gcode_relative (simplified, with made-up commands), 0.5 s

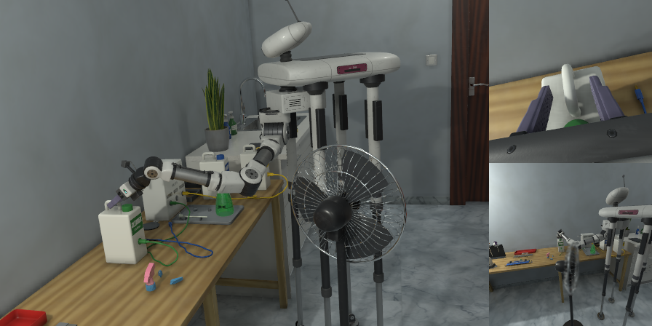R 956 155 231, 67 -44 -59, -55 -84 0, 50. Base. Camera 946 1981 786, -26 -93 -25, -95 29 -9

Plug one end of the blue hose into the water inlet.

G91 G1 X0.3 Y-1.8 Z13.1 A0.4 B-0.3 C-0.5 S49.9
